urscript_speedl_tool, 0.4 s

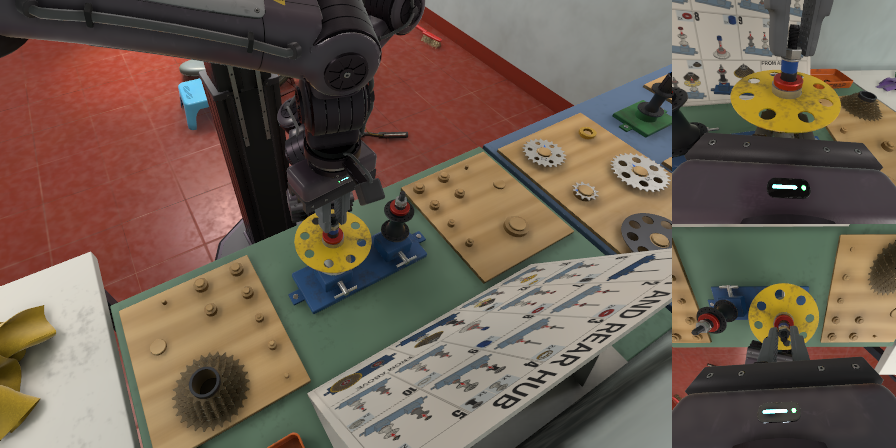R -3 468 366, 0 100 0, -83 0 -56, 17. L -3 554 368, 24 21 -95, -97 0 -25, 24. Base. Camera 653, 0 80 61, 100 0 0

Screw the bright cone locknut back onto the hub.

speedl(in_tool([-0.001, 0.000, 0.000, 0.00, 0.00, 0.02]), a=5) # right
rq_move(192) # right
speedl(in_tool([0.000, 0.000, 0.000, 0.00, 0.00, 0.00]), a=5) # left
rq_move(255) # left
set_base([0.000, 0.000, 0.000])
